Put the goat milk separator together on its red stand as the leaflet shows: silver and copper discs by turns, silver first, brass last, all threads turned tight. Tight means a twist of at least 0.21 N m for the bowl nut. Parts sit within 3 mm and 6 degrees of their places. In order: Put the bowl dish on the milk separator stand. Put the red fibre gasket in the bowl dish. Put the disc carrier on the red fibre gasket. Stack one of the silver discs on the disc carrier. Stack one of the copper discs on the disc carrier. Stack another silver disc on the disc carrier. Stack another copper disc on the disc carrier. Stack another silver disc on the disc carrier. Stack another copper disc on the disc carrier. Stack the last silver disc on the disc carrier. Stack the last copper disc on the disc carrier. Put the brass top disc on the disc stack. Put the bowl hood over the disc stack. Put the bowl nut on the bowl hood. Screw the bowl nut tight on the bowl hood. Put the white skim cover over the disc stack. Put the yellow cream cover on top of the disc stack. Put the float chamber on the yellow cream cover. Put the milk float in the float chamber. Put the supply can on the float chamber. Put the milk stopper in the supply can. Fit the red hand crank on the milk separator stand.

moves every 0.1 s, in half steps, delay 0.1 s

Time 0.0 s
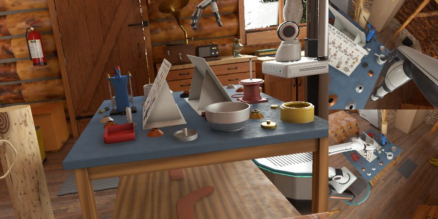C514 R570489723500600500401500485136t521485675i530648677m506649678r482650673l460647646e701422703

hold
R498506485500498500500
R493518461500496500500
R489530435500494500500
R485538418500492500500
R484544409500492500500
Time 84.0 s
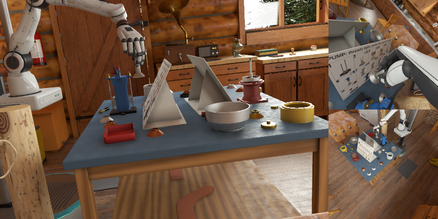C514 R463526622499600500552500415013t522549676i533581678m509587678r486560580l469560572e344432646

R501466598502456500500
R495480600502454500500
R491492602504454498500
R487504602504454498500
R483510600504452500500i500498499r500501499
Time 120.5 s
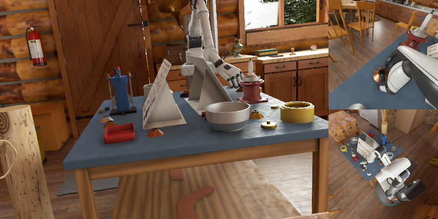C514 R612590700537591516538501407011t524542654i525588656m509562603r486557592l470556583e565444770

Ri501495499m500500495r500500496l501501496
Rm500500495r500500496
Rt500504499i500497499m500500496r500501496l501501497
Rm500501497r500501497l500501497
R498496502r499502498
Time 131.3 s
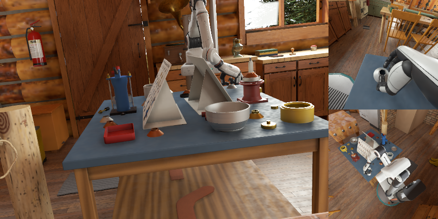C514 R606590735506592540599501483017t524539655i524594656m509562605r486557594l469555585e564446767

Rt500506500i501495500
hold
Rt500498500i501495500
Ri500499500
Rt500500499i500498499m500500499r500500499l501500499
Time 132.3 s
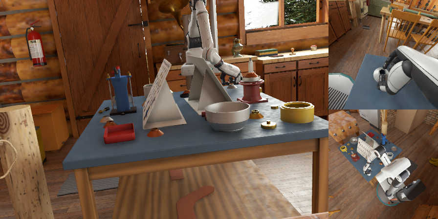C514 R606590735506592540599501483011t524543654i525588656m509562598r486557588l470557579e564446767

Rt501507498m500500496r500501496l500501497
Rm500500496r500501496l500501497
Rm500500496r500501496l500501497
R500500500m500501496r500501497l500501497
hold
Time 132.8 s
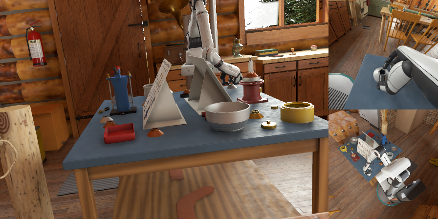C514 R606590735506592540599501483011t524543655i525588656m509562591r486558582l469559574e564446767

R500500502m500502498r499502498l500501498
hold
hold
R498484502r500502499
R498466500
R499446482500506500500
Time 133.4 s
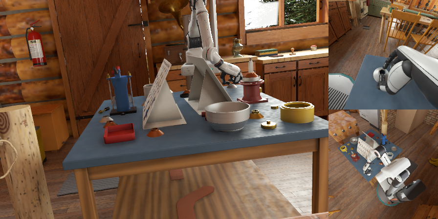C514 R606586735506592539599501483012t524543655i525588657m509564589r486561579l469560572e564444769

R499438462500514500500
R497436440500522500500
R498438426500528500500
R498440418500530498500
R498440418500530498500
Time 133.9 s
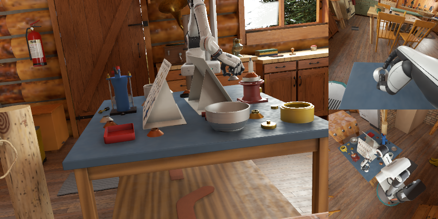C514 R606570718515592537593500463012t524543655i525588657m509564589r486561579l469560572e561439775

R498440418500530500500
R500440418498530500500
R500440418498530500500
R498438420498530500500
R498438418498532500500
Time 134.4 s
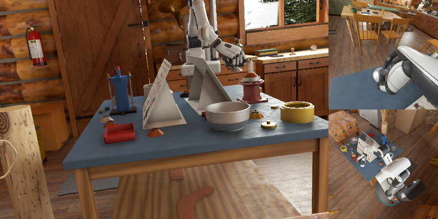C514 R607555697523591533580501440012t524543655i525588657m509564589r486561579l469560572e560439776

R500438418496532498500
R500440420496530498500
R498440418498530500500
R498442420498530500500
R500440420496532500500
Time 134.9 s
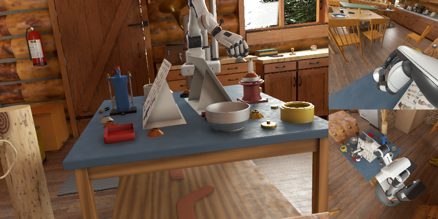C514 R607537670533591524558501418012t524543655i525588657m509564589r486561579l469560572e560440775

R500440420496532500500
R502444418498532500500
R501460414498532500500
R501478408496534500500
R501494404496536500500
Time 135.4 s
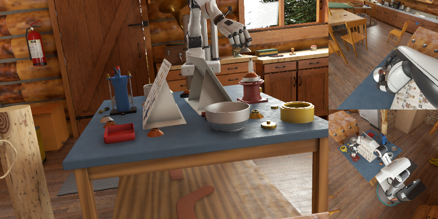C514 R607526646539591513530501405012t524543655i525588657m509564589r486561579l469560572e562445768

R501502408496536500500
R503510428496530500500
R502512450496524500500
R502510472
R499504488496504502500
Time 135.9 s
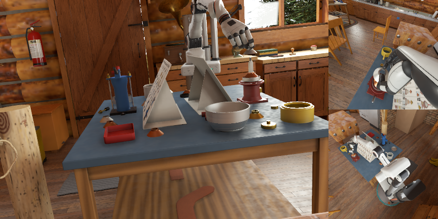C514 R608528627541591504507501400012t524543655i525588657m509564589r486561579l469560572e565454760

R498502496496502502500
hold
hold
hold
hold
R496522500
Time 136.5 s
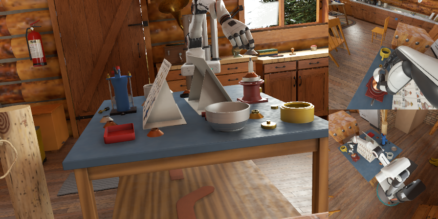C514 R607528626540592502506500400012t524543655i525588657m509564589r486561579l469560572e565454760

R494546498498500500500
R496560498
R498554500
R498544504
R498536502
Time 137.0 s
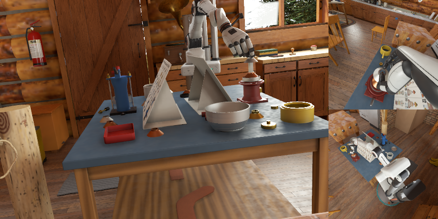C514 R607540625540592502506499400012t524543655i525588657m509564589r486561579l469560572e565457758

R498544502
R498558502
R498552502
R498534502
R498514502
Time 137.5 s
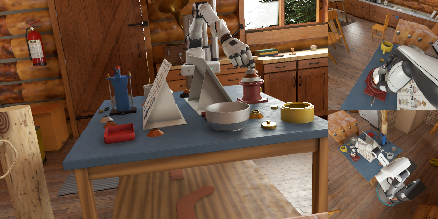C514 R607554626540592502506499400012t524543655i525588657m509564589r486561579l469560572e565462754

hold
Rt499506497
hold
Rt500505498i501495498
Rt500502500i500498500
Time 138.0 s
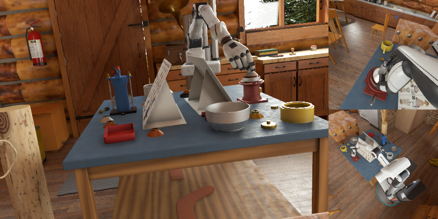C514 R607555626540592501506499400012t524543654i525588656m509564589r486561579l469560572e566462754

Rt501500500i500501500
Rt501499500i500502500
Rt500497500i500503500
hold
hold
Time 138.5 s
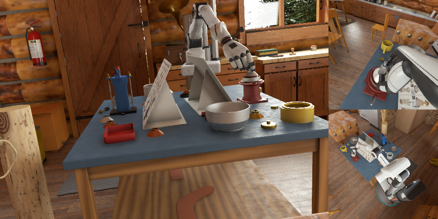C514 R607556626540592501506499400015t525541655i525590657m509564589r486561579l469560572e566462754

Rt500501500i500502500m500498506r500500504l500499502
Rm500497510r500499506l501497507
Rm500498511r500498505l501498505
Rm500500508r500497508l501498507
Rm500501505l501499506
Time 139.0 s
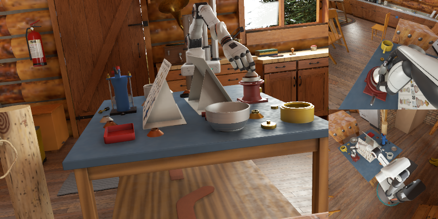C514 R607556626540592501506499400014t525541655i525592657m509561599r486560585l469557577e566462754

Rm500501503r500498505l501499505
Rr500500503
Rm500500501r500500502l500500501
R498484502l500500501
R498460502
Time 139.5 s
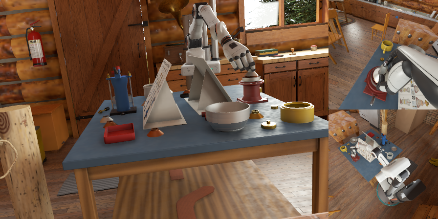C514 R607555626540592501506499400015t525541655i525592657m509562605r486557593l469556584e566462754

R498430502
R498406502
R495404516t499498500i499502500
R491418541500496502500
R485444569500494504500
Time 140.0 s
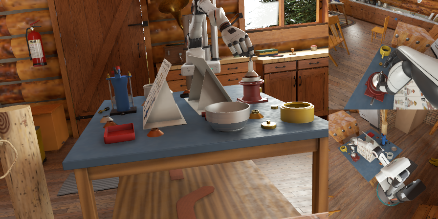C514 R606533629539592501507498400017t524540655i524594657m509562605r486557593l470556585e565452762

R481466590502492504500t500499500
R478482604502492504500
R476490604502490504500
R472502604502490504500
R467516599502490504500
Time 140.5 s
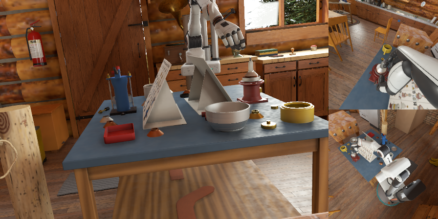C514 R600529656536593502513497401018t524539655i524594657m509562605r486557593l470556585e562434783

R463528597504490504500
R457534596504490506500
R453536594502490506500
R449536592502490504500
R447536588502490504500
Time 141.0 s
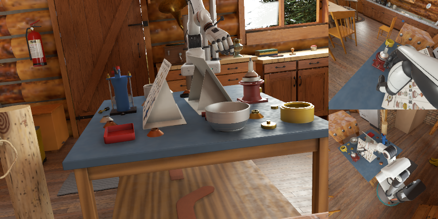C514 R589537681532595505521498402018t524539655i524594657m509562605r486557593l470556585e558426799

R442536585502490506500
R438536583502490506500
R436536579502490504500
R432538575502490504500
R427538572502490506500
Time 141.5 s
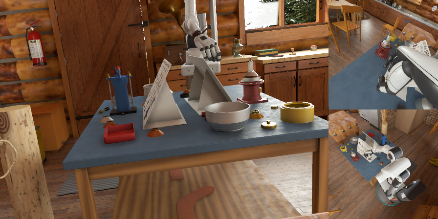C514 R572547703527596507529498404018t524539655i524594657m509562605r486557593l470556585e555423809

R427544564502490506500
R426554554502492504500
R425564548502492504500
R427568544502492506500
R427570542500492506500
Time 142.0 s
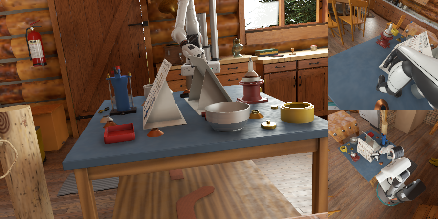C514 R552562718523597508536499407018t524539655i524594657m509562605r486557593l470556585e548425806

R427572540500494506500
R429572540500494504500
R431570537500494504500
R442556530500494506500
R460540523
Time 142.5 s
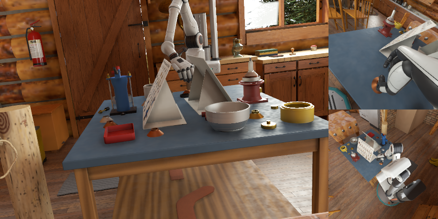C514 R534580728520598509541500409018t524539655i524594657m509562605r486557593l470556585e534431795

R477524514500498504500
R486512507
R494504504
hold
hold
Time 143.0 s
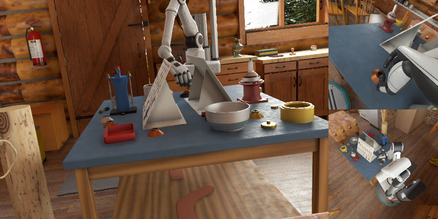C514 R530584730519598509542500409018t524539655i524594657m509562605r486557593l470556585e531433794

hold
hold
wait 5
R502514502
R504526502
R504526502
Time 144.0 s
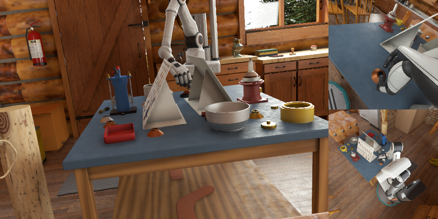C514 R530587730519598509542501409018t524539655i524594657m509562605r486557593l470556585e530435791

R502518500
R500510500
hold
R500498502
Rt500503500i500497500
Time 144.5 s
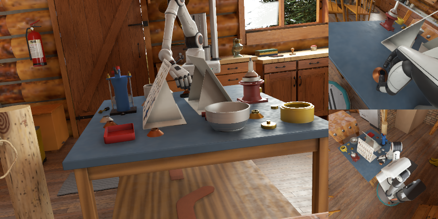C514 R531590730518598509542501409018t524539655i524594657m509562605r486557593l470556585e529436790

Rt501506500i501495500
Ri501494500
Ri501494500
Rt500497500i500499500
Rt500499499i500497498m500500499r500500499l501500499
Rt500501499i500497498m500500496r500500496l501501496
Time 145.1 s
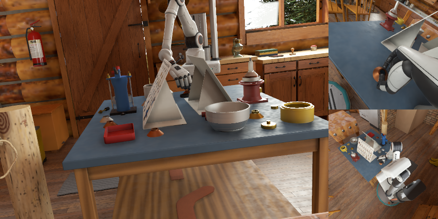C514 R531589730518598509542501409011t525543655i525589657m509562605r486557593l470556585e529436790

Rt500505498i500495498m500500495r500500496
Ri501495499m500500495r500500496l501500496
Rt500506498i501495498m500500496r500500496l500501497
Ri501494498m500500496r500501496l500501497
R500496502t501507498m500500496r500501496l500501497
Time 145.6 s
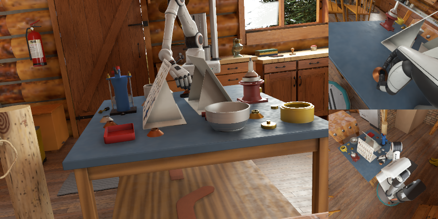C514 R531590730518598509542501409011t524542655i525587656m509562598r486557588l470557579e529436790

R500482502m500500496r500501496l500501497
R504464500t501506498i501495498m500500496r499501496l500501497
R523446490500502500500t500503498i500496498m500501496l500501497
R547434480500504500500t500503499i500497499m500501499r499502499l500500499
R566432473500504500500t500504498i501496498
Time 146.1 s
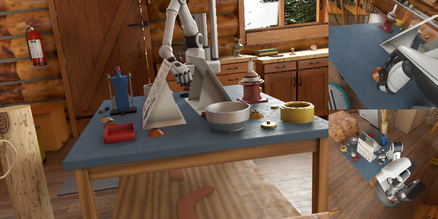C514 R533582729518598509541500409011t524542655i525587657m509562591r486559581l469559574e534432794

R578434466500506500500r500501500l501500500
R585436461500508498500t501505498i501495498m500501499r500501499
R583438458500506498500t501506498m500501498l501501499
R581438452500506498500i501494497r500501498l500501499
R578440446498508498500
